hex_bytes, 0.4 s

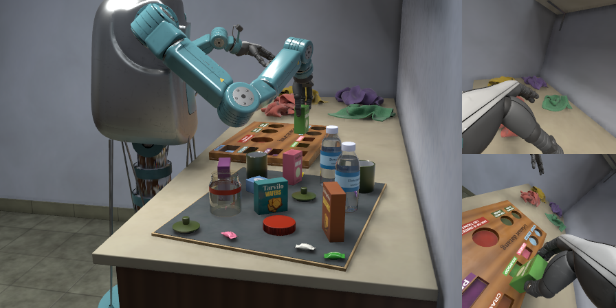R 215 334 1621, -2 100 0, 42 1 91, 43, tips 15 17 124, 24 75 126, 6 75 125. L 149 237 2097, 72 57 -39, -48 0 -88, 96, tips 15 12 123, 21 -106 124, 4 -106 125. Base. Camera 484, -1 28 96, 100 2 0

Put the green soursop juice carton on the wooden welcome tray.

829995A0C80580970DB5780D80580A800800800800800800800800800800800800000800800800800800800800800800800800800
